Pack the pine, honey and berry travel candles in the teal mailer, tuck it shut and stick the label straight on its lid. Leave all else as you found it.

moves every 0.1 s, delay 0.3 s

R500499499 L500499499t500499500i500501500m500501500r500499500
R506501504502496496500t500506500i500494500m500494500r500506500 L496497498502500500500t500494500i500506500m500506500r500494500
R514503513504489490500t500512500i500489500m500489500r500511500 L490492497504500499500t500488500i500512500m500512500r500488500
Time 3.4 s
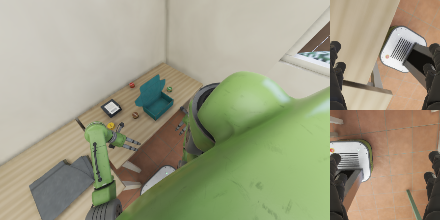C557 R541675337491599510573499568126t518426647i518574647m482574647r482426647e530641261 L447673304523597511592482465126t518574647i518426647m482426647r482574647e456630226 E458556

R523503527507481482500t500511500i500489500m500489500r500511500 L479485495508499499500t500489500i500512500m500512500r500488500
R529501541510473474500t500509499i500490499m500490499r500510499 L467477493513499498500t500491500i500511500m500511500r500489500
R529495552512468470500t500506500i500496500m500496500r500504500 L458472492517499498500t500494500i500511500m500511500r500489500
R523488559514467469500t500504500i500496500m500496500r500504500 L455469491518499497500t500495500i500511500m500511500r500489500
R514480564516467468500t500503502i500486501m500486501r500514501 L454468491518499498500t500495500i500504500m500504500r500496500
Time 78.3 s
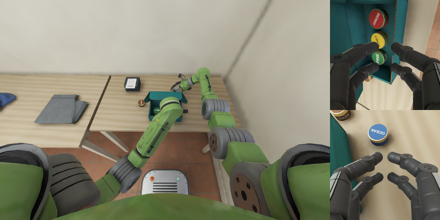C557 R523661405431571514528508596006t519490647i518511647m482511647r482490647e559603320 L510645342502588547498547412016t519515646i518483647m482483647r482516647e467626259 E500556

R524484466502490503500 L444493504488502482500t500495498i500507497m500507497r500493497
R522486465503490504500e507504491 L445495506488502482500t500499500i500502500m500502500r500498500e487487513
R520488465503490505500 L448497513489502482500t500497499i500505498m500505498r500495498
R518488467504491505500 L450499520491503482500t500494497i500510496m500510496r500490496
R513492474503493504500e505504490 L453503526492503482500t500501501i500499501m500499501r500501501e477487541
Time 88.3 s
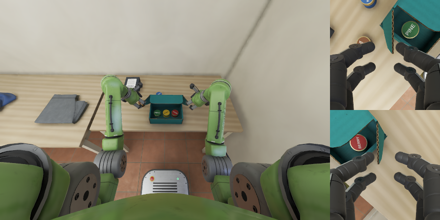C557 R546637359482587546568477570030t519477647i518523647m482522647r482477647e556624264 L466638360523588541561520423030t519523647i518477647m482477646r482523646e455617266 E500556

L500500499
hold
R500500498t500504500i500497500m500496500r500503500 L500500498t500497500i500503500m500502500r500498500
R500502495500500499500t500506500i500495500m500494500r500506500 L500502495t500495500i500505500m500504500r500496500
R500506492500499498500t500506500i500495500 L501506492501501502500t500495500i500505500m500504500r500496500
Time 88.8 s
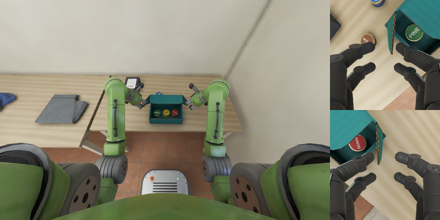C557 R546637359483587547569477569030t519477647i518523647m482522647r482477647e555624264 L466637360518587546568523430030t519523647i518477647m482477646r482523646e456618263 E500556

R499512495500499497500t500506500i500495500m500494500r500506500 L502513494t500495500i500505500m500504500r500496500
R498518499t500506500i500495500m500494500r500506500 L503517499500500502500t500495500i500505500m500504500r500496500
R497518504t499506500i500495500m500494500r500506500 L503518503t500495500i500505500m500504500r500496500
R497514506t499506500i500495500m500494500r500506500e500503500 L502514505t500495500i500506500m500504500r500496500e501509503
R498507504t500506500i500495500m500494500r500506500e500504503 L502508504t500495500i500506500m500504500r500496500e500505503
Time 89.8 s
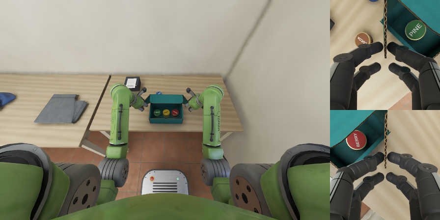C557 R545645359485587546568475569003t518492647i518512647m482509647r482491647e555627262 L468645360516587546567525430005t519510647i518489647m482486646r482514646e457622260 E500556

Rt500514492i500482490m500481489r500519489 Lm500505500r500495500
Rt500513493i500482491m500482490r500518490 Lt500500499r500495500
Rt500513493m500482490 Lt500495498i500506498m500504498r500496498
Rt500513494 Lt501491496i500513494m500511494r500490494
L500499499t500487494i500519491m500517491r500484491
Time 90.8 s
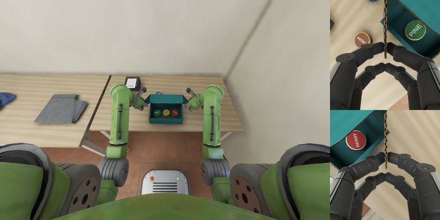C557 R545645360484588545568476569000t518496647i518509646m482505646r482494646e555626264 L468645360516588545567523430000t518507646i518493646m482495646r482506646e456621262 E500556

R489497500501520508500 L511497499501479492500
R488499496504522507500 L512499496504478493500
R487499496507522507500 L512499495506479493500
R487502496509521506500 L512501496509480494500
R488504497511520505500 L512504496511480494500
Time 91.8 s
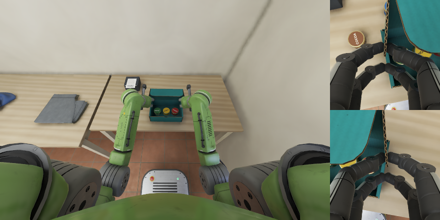C557 R536644362493578562599497516000t518496646i518509646m482505646r482494646e553628255 L477644363509578561598503482000t518506646i518493646m482495645r482506645e458623254 E500556

R493517488521509502500 L506516487521491497500
R497519488522504500500 L503519488522496499500
R501521488522499499500 L500520489522501501500
R504519490519495496500 L497518490519505503500
R505515492515493495500 L495515492516507504500
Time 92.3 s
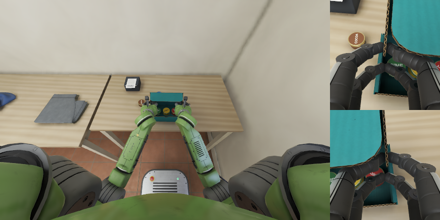C557 R531649359505559581600503492000t518496646i518510646m482505646r482494646e558635239 L481649360497559581600497506000t518506646i518493646m482495645r482506645e453630238 E500556

R506510495510493495500 L494509496510507505500
R505506497505494495500 L495505498506506504500
hold
R502501500501499499500i499481490 L498500499501501501500
hold
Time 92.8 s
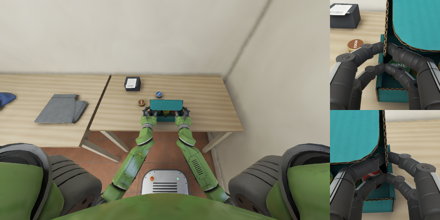C557 R532657355501530596600501499000t518496646i518509646m482505646r482494646e565638226 L480657356501530595600500499000t518506646i518493646m482495645r482506645e447635226 E500556

hold
Rt500509495i500486493m500486493r500514493 Lt500491496i500513493m500512494r500488494
Rt500503499i500495498m500495498r500505498 Lt500497499i500505498m500504498r500496498
Rt500499500i500501500m500501500r500499500 Lt500501500i500499500m500499500r500501500
Rt500499500m500501500r500499500 Lt500501500m500499500r500501500
Rt500499500i500502500m500502500r500498500 L500500500t500501500i500498500m500498500r500502500
R500500500t500499500i500503500m500502500r500498500 Lt500501500i500497500m500498500r500502500
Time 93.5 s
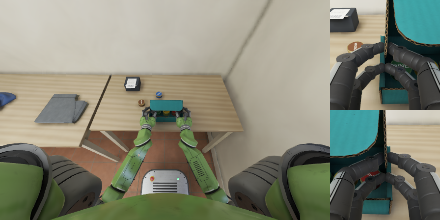C557 R533657355499527596600498502000t518495647i518509646m482505647r482494647e565638224 L480658355503527596600502496000t518508646i518493646m482495646r482506645e447635225 E500556

Rt500494499i500506500m500505499r500495499 Lt500505499i500494500m500494500r500505500
Rt500488499i500510500m500510500r500490500 Lt500509499i500491500m500491500r500508500
Rt500490499i500507500 Lt500507500m500491501r500508501
Rt500495500i500503500
hold
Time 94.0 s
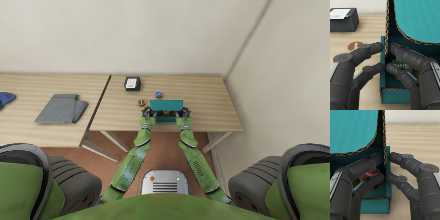C557 R533658355499528596600498502009t518489647i518514646m482510646r482490646e565638224 L480658355503527596600502496008t518513646i518488646m482490646r482511646e447635225 E500556

Ri500499500
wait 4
L500500501
hold
hold
hold
R500498494t500498500i500502501m500502500r500498500 L500499494498497502500t500505500i500494500m500494500r500506500
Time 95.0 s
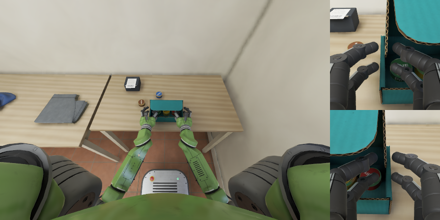C557 R533658355499527596600498502021t518482647i518518646m482518647r482482647e565638224 L480658355503527596600502496020t518518647i518482646m482483647r482517647e447635225 E500556

R500496486 L499497486496493505500t500507500i500492500m500492500r500508500
R503493477499501499500i500501500 L500492476492489508500
R507491472498503498500 L501489469488487512500
R516492474495508495500 L506483467483491515500r500502500
R525494481492513491500 L512480468478498518500t500501500
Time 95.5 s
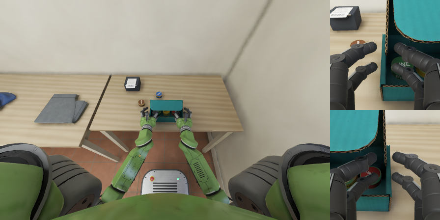C557 R533657353499528596600498502022t518481647i518519647m482518647r482481647e567637222 L479658354500529596600504499025t518521647i518480646m482480647r482520647e445635225 E500556

R533496491489516489500 L519478472474506519500
R535498501486515489500 L522478477472512520500
R531500515484509493500 L522477488474517518500
R524500529482501498500 L521477499476522517500
R516500542482492503500 L519478513479526514500
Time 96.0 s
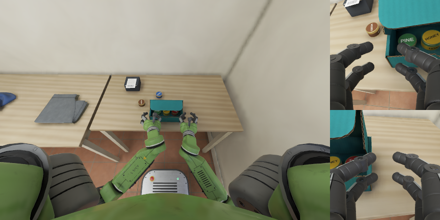C557 R543654342517537591598486487024t518480647i518519646m482520647r482480647e572633219 L483650338479554581594533503035t518526647i518474646m482475647r482526647e443630233 E500556

R512500551481486507500 L519479522481530512500
R510500555481484509500 L518481528482531510500
R509500556482483510500 L518481530482531510500
R504501553484481510500 L520482530483532510500e529478549
R497502550486480510500e510484576 L522483529484532510500
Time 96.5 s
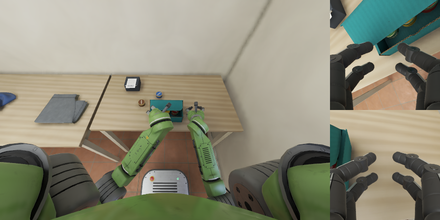C557 R555655358516562577598480495024t518480647i518519646m482520647r482480647e557635236 L494640338488578562572549452036t518526647i518474646m482475647r482526647e457624247 E500556

R488504545490477511500 L525485528485531510500
R480506542493475511500 L525488526487528510500
R474507541496474512500 L521490520490522507500
R471507540497474512500 L514494513493515505500
R468509535499474511500 L506497505
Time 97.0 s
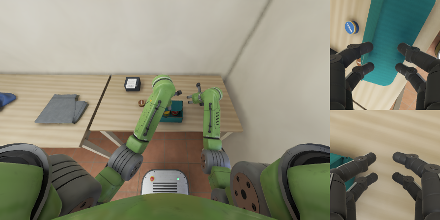C557 R554658383481580557595500532024t518480647i518520646m482520647r482480647e558629274 L504633353500593538523537410036t518526647i518474646m482475647r482526647e471612271 E500556

R464510529502475509500 L501498500500502500500
R457513518507477506500 L499500498
R452515509512479504500
R450519501514481502500 L499499498500500500500
R453518499514483501500
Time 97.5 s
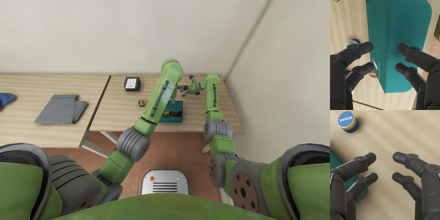C557 R538662402444575535569518570024t518480647i518520646m482520647r482480647e562616303 L511630359500596527499527404036t518526647i518474646m482475647r482526647e476604281 E500556

R462516498511487501500 L499499499
R474510499508492501500
R487505498504496501500
hold
hold
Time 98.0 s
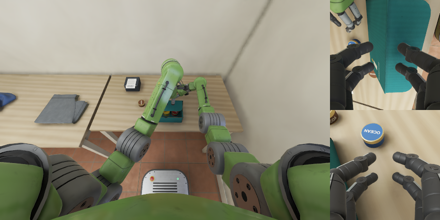C557 R516670405431566530542503591024t518480647i518520646m482520647r482480647e557615310 L511630359500596528499528404036t518526647i518474646m482475647r482526647e477604281 E500556

hold
hold
hold
hold
L499500498
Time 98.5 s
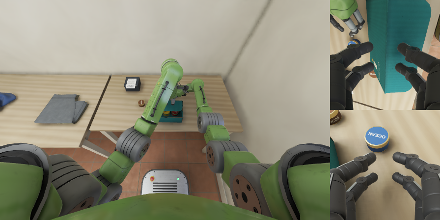C557 R513671404429564529538500592024t518480647i518520646m482520647r482480647e556616310 L511630359500596528499528404036t518526647i518474646m482475647r482526647e477604281 E500556

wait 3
R497501498 L499504499
R493503496 L500510499
R490505494 L500517498
R488506492 L500521497
R490506492 L499523496503500500500
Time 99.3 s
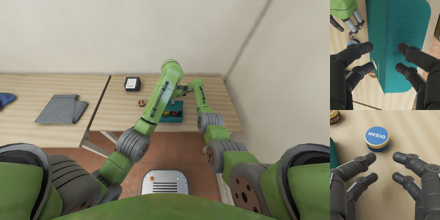C557 R512671404429564529538500592024t518480647i518520646m482520647r482480647e556616310 L511631358500596528499528404036t518526647i518474646m482475647r482526647e476605281 E500556

R494504493 L499522496507500500500
R498501495 L500521496511500500500
R499501497 L500520496514500499500
R499500498 L499518496513500499500
L498517497510500500500
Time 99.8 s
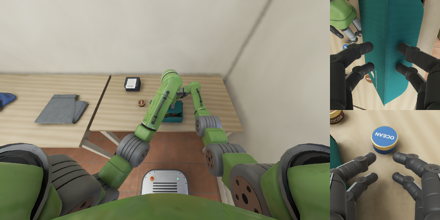C557 R508674402429564529538500592024t518480647i518520646m482520647r482480647e554619307 L511641358500595531499531405036t518526647i518474646m482475647r482526646e475612277 E500556

L499517497508500500500r500499500
L499517495509500500500
L499516494510500500500
Rr500498499 L499514492510500500500
L499512491508500500500t501499500
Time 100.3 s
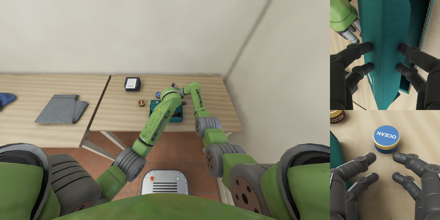C557 R508675401429564529538500592024t518480647i518520646m482520647r482481647e554619307 L511649357500587549499549413036t518526647i518474646m482474647r482526647e471623267 E500556

L499511491506500500500
Rr500497500 L499509493m500502499r500498500
Rr500497501 L499506494i500503500
Rr500497501 L500503496t500498500i500504500m500504499
Lm500505499
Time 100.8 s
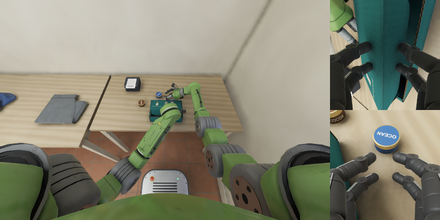C557 R508675401429564529538500592024t518480647i518520646m482520647r482481646e554619307 L511655353500579561499561421038t519526647i518472647m482472647r482526647e466630257 E500556

R500499499 Lt499496499i500507498m500506498r500495499
Lt499493498i500511497m500511497r500490497
L499500498499500500500t500494498i500510497m500509498r500492498
R500499500r500501500 L499500496496500500500t500496499i500508498
R500499501 L499500494492500500500t500499500i500506499m500505499r500497500
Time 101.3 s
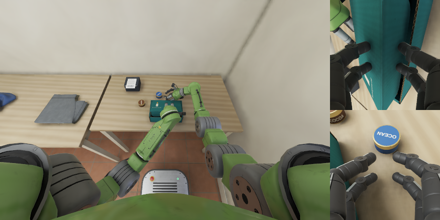C557 R508675401429564529538500592024t518480647i518520646m482520647r482479647e554619307 L511657352500579562499562421040t519526647i518471647m482471647r482527647e465630256 E500556

R500499503 L500500491486500500500i500504499m500503499r500499500e509492514
R500498504r500501500 L500502489482500500500t500501500i500503500m500502500e511490519
R500498504 L500506489483500500500i500502500r500500499
R500499502 L499512490487500501500m500501500
L499516491t500502500i500502500m500502500r500503501
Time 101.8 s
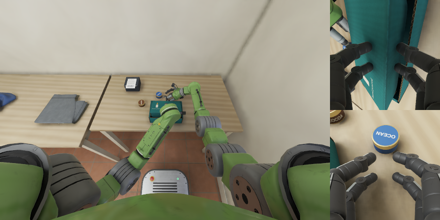C557 R508675402429564529538500592024t518480647i518520646m482520647r482479647e554618308 L511657350501583555499555417035t518524646i518473646m482473646r482523646e466629259 E500556

L499516494499500500500
L499514496
L499509498i500503499m500502500
Li500504499
L500503499
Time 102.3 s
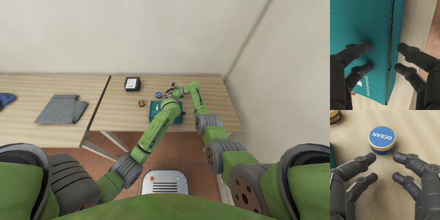C557 R508675403429564529538500592024t518480647i518520646m482520647r482480647e554617309 L511664345500593537499537407038t518526646i518472647m482473647r482525646e468627261 E500556

Li500504500m500503500
hold
R500499500 L500502499
R501495501 L500497498i500504500m500503500
R502490503501499499500 L499489498
R504484503503496498500 L496479500500500500500
R506480502507492497500 L490473504501499500500i500499500m500499500
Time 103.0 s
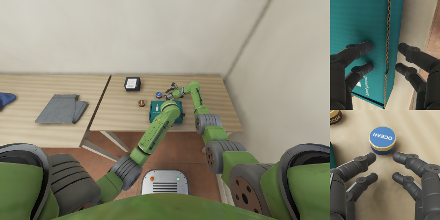C557 R508675403429564529538500592024t518480647i518520646m482520647r482480647e554617310 L511666345500593538499538407037t518526646i518473647m482473647r482525647e467628261 E500556

R507481497513486495500 L480476511503499500500i500498500
R508484493519480493500 L470484519504498500500
R508486490522475492500 L462491526505498500500
R509487489523474491500 L459495530505497500500i500499500
R509488487523473491500 L457497532506497500500
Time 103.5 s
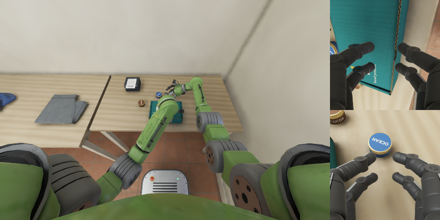C557 R510668404429564528528489595024t518480647i518520646m482520647r482480647e555615310 L507656347500592539500539408034t518526646i518476647m482475647r482525647e467625262 E500556

R510487485523473491500 L456497531506497500500
R514485480524473491500 L456497530506497500500
R518485472524474491500 L456496530506497500500
R523484464524474493500 L456497531506497500500
R526483459524474494500 L457497531507497500500
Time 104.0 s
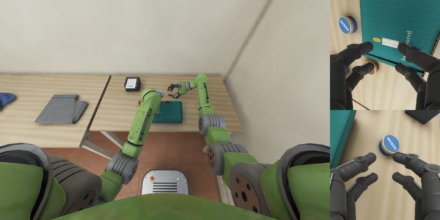C557 R515661399427565521480450584024t518480647i518520646m482520647r482480647e558617308 L486654362499588547504547412036t518526646i518474647m482475647r482525647e463626265 E500556

R527484458523474494500 L457498531507497500500
R526485461521476494500 L457498531507498501500
R520489470516481496500 L459503531509499501500
R513493479511487497500e505507491 L460510531512500501500e494503506
R506496489505493499500 L462518530515502501500
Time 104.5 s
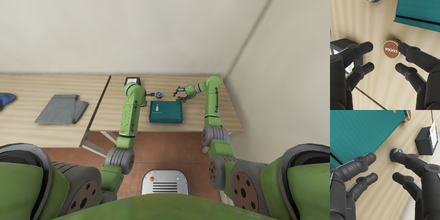C557 R527653381427566517443427539024t518480647i518520646m482520647r482480647e562625295 L463653379497583555509555417036t518526646i518474647m482475647r482525647e459627272 E500556

L463522530518504502500
L465523529519504502500
L469522526518504502500
L476517520515503502500
L484512513510502502500
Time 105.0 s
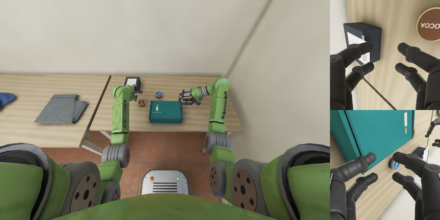C557 R534649372427567515434426513024t518480647i518520646m482520647r482480647e564628290 L443658395497570571506571430036t518526646i518474647m482475647r482525647e453629275 E500556

L492505506505501501500
L498501501502500500500
hold
hold
hold
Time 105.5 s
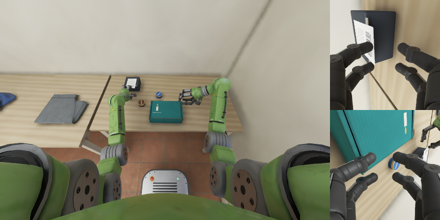C557 R534649372427567514434426513024t518480647i518520646m482520647r482480647e564627290 L431665405498554584501584446036t518526646i518474647m482475647r482526647e449634277 E500556

hold
L501500499
L502499499
hold
hold
hold
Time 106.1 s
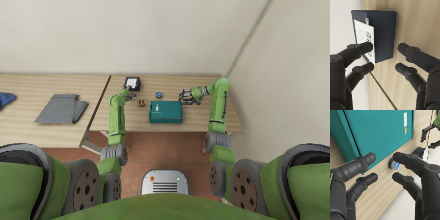C557 R534650372427567514435426513024t518480647i518520646m482520647r482480647e564627290 L432666405498553584501585447036t518526646i518474647m482475647r482526647e449634276 E500556

L501499507t500498501i500503500m500503500r500497500
L501499514t500496501i500505500m500505500r500495500
L501498521t500495500i500505500m500505500r500495500
L501499522t500494500i500505500m500505500r500494500
L501498517t500494500i500505500m500505500r500494500
L501499509t500495500i500505500m500505500r500494500
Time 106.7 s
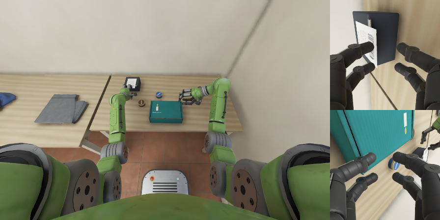C557 R534649372427567514435426513024t518480647i518520646m482520647r482480647e564627290 L432665408498553585501585447032t518524647i518476647m482477647r482523647e449633280 E500556

L500498502501500500500t500494500i500505500m500505500r500494500
Re500498501 Lt500494500i500505500m500505500r500494500e500505502
Lt500494500i500505500m500505500r500494500
Lt500494500i500505500m500505500r500494500
Lt500494500i500506500m500505500r500494500
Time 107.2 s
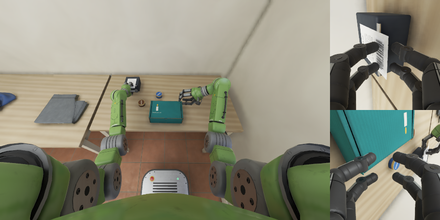C557 R534650372427567514435426513024t518480647i518520646m482520647r482480647e564627290 L432665415498553585501585447016t518516647i518484647m482484647r482515647e448630286 E500556

L500500499t500494500i500506500m500506500r500494500
Lt500498500i500503500m500503500
Lt500495497i500508496m500508496r500492496
Lt500490494i500516492m500515492r500486492
Lt500486492i500521489m500521489r500481489
